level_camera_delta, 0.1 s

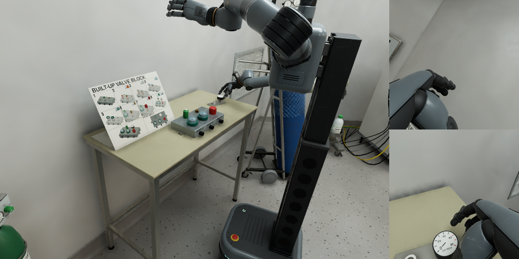R 226 588 1640, -56 81 -17, -17 9 98, 45, tips 16 4 123, 27 88 125, 6 43 75, -13 41 66. L -38 54 1099, -43 21 88, 88 33 35, 96, tips 17 13 122, 29 -106 123, 6 -107 125, -18 -107 121. Base. Camera 1493, 2 47 88, 100 -5 0

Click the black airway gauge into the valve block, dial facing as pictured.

R498503500500500500495t501504500i500496500m500500499r500500499 L500500500 B500500500
